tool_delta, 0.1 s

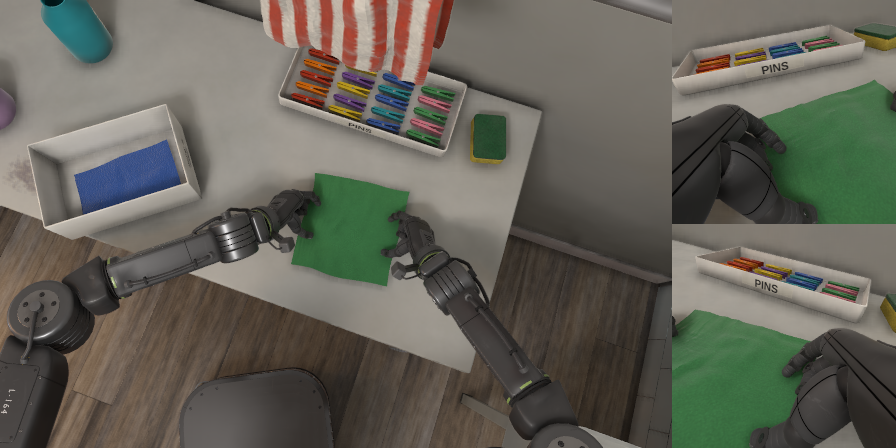R 111 954 213, -53 84 12, 22 0 97, 36, tips 13 6 105, 13 73 105, 5 37 63, -8 34 55, -18 33 50. L -37 955 247, 53 84 -12, -22 0 -98, 36, tips 13 -6 105, 13 -72 105, 5 -37 63, -8 -34 55, -18 -32 50. Camera 970, 1 97 24, 100 -1 0

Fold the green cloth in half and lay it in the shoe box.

R495499506500500500501t500500500i500501501r500500500l500500500 L496500506500500500501t500501500i500500500m500500500r500500499l501500499
